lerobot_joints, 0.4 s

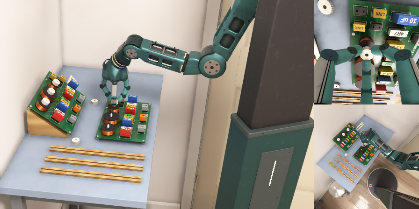R joints -60 12 89 -15 -63 -158, 318 366 65, 1 0 -100, -76 -65 0, 19, tips 0 -17 152, 16 9 151, -15 9 152. Torso joints 822. Base. Camera -1089 795 949, 79 -33 -52, -35 -93 7
{"j1.pos": -60.3, "j2.pos": 12.0, "j3.pos": 89.0, "j4.pos": -14.5, "j5.pos": -63.2, "j6.pos": -158.0, "grip.pos": 13, "thumb_x.pos": 0.0, "thumb_y.pos": -17.2, "thumb_z.pos": 151.7, "index_x.pos": 15.5, "index_y.pos": 9.0, "index_z.pos": 151.5, "middle_x.pos": -15.5, "middle_y.pos": 8.9, "middle_z.pos": 151.6, "t1.pos": 822.4, "forward.pos": 0.0, "left.pos": 0.0, "turn_left.pos": 0.0}

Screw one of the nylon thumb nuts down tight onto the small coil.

{"j1.pos": -60.2, "j2.pos": 12.0, "j3.pos": 88.0, "j4.pos": -14.5, "j5.pos": -62.3, "j6.pos": -157.7, "grip.pos": 3, "thumb_x.pos": 0.0, "thumb_y.pos": -6.3, "thumb_z.pos": 147.0, "index_x.pos": 1.2, "index_y.pos": 0.4, "index_z.pos": 143.3, "middle_x.pos": -1.2, "middle_y.pos": 0.3, "middle_z.pos": 143.3, "t1.pos": 822.4, "forward.pos": 0.0, "left.pos": 0.0, "turn_left.pos": 0.0}
